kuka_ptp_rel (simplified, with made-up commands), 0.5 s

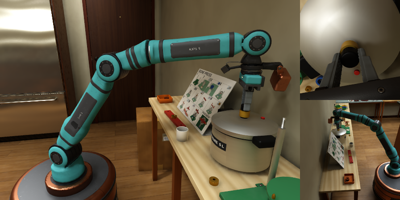R joints -28 30 54 0 95 -5, 843 412 219, 0 0 -100, -55 84 0, 29. Camera 1087 -311 464, -69 66 -31, 69 72 -1

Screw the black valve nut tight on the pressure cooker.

PTP_REL {A1 -0.05, A2 -0.10, A3 0.17, A4 -0.26, A5 -0.29, A6 60.03}
GRIP(0.4)
